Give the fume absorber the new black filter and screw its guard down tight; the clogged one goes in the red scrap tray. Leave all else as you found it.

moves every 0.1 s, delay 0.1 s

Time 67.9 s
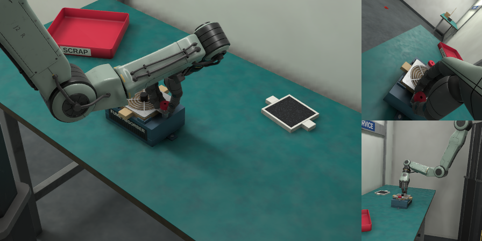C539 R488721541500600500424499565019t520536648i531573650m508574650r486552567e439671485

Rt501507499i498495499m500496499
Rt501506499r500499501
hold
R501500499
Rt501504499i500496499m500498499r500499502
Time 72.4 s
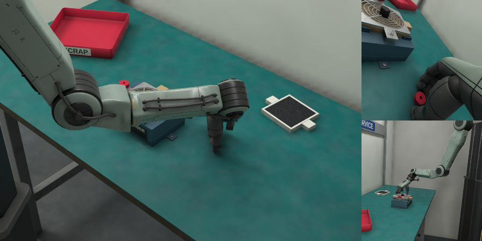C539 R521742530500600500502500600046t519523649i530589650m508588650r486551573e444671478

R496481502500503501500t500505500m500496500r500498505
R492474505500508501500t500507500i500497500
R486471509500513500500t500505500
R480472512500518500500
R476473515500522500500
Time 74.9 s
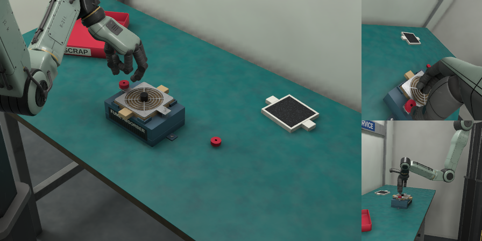C539 R461713566501600500592499461039t519527649i531585650m508585650r487548580e412675493

R498515500
R500511500
R500508500
R500505500
hold
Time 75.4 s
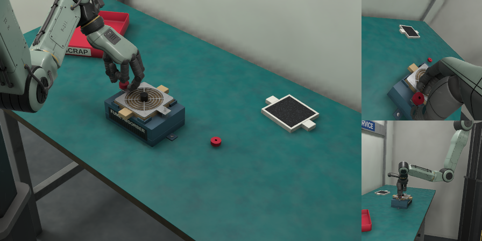C539 R458721567500600500589500455039t519527649i531585650m508585650r487548580e412675494

hold
R500500500
hold
Rt500503500i500497500m500497500
Rt500507500i500493500m500493500
R500500500500499500500t500510500i500490500m500490500
Rt500511500i500489500m500489500
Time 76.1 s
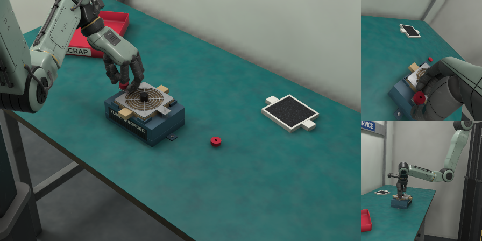C539 R458722567500600500589500455034t519529649i531583650m508583650r487548580e412675494

Rt500502500i500498500m500499500
Rt501507498i499498499m500497498r500500498
R500501500t502521492i498492496m499491495r500500496
Rt504534486i498484494m499484492
R500500499500496500500t504533486i498484494m499484493r500500496
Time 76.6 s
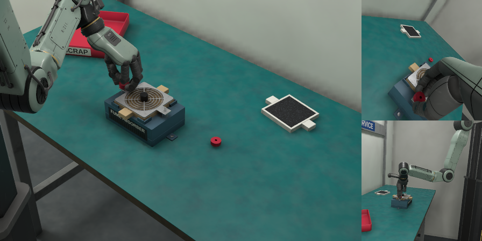C539 R459722567500600500590500456020t520537649i530576650m508577650r487548579e412675494

R500499499500491500500t503531488i498484495r500500497
R501499499500481500500t502523492i498488497m500488496r500500497
R501499499501469500500t502526490i498486496m499487495r500501497
R500500499501461500500t502525491i498488496r500501497
R500500499501460500500t502529489i498486495m499486494r500501497
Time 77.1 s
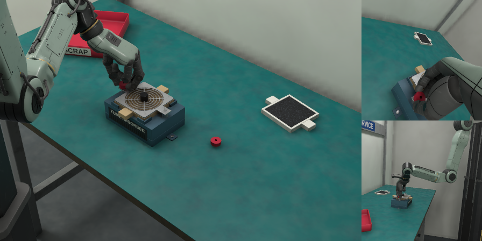C539 R458722567499600500599500483017t520538648i531575649m508575649r487549573e410677485

R501500499501462500500t503534486i497483494m500484493r500501497
R501500499501465500500r500501497
R501500499501467500500r500501498
R501500500501469500500r500502498
R501500500501471499500
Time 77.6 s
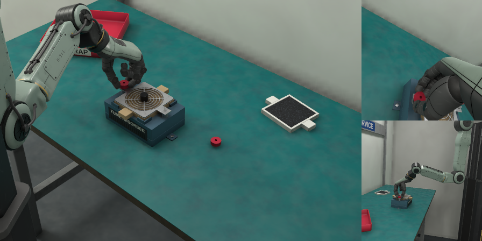C539 R458722567499600500586501551017t520538648i530574649m508575649r487550568e406678468

R501500500501472499500
R501500500500473500500
R501500500500473501500
R501500500501472501500
R501500500501471500500
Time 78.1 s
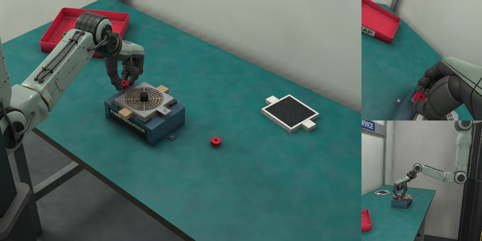C539 R459722567500600500548501587017t520538648i530574649m508575649r486552567e405678465

R501500500500471500500
R501500501500470500500
R501500501500468501500
R501500501500465501500
R501500501500462500500
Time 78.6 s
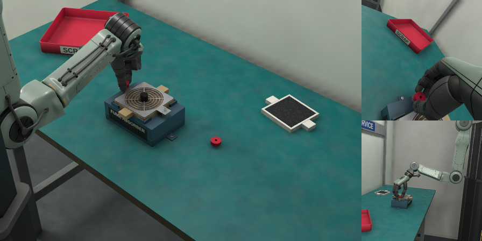C539 R459722567500600500494500600017t520539648i530574649m508575649r486552567e410678472

R501500501500460500500t502534485
R501500501499458501500
R501500501499458501500
R501500502500458501500
R500500502500459501500
